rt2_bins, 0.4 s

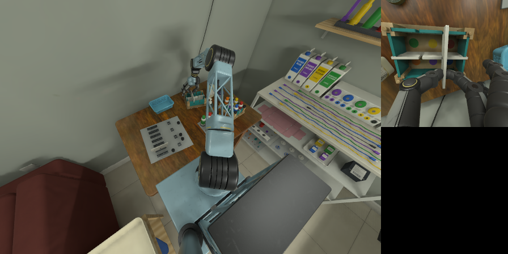R 810 -403 115, 3 12 -99, 35 93 12, 0, tips 0 -12 174, 30 94 176, 0 9 177, -30 94 177. Camera 0 163 948, 47 -32 -82, -56 -83 0

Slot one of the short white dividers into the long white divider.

0 128 128 122 128 128 128 255 128 128 128 128 128 128 128 128 128 128 128 128
